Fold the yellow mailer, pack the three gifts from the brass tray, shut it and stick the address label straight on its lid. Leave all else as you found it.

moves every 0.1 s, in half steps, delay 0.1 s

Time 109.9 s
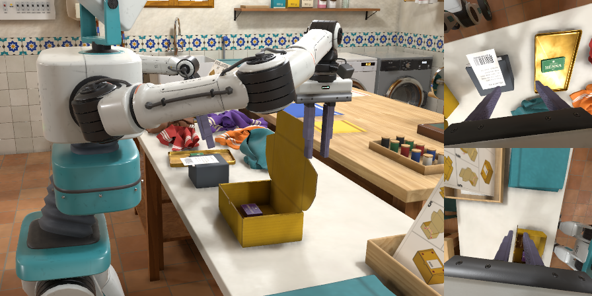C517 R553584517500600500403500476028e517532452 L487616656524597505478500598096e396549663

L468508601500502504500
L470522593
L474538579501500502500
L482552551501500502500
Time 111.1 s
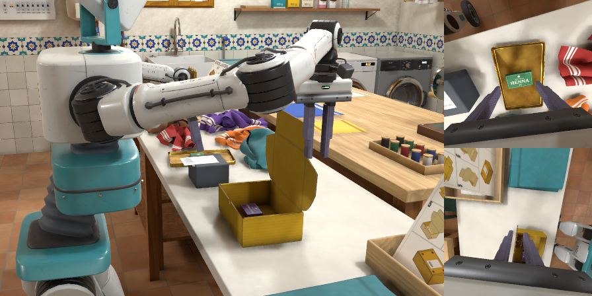C517 R553584517500600500403500476028e517532452 L478631685521598504479500598096e393550663

L504544503
L500524500
hold
L500500500
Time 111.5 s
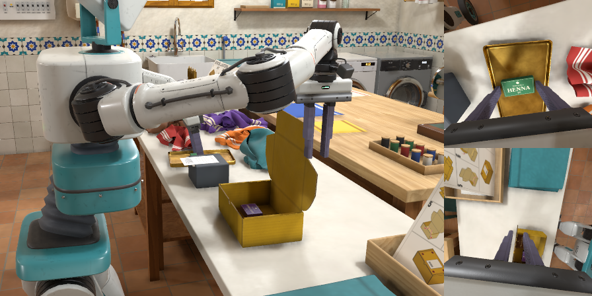C517 R553584517500600500403500476028e517532452 L479641686520598505478500597096e396552663

L500500500500500500493
hold
hold
hold
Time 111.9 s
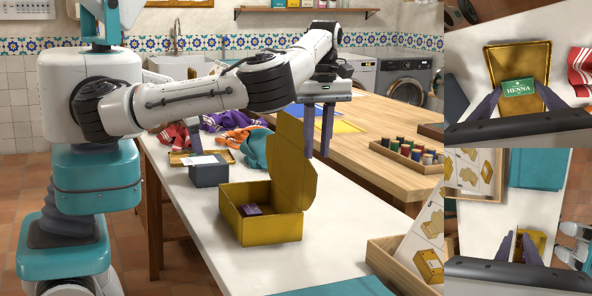C517 R553584517500600500403500476028e517532452 L479641687521598505478500597089e396552663

L500498500500500500493
hold
L500500500500500500493
L500500500
L500496500500500500493
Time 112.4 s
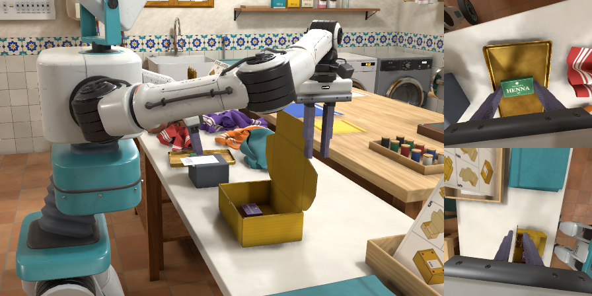C517 R553584517500600500403500476028e517532452 L479641686520598505478500597084e396552663

L500474500
L500448500
L500432500
L500432500
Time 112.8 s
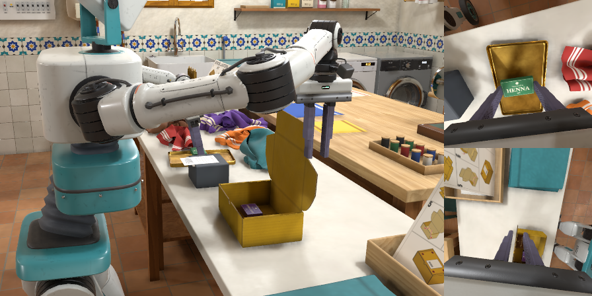C517 R553584517500600500403500476028e518532452 L479635687521598505478500597084e395551663

L500458500
L500486500
hold
hold
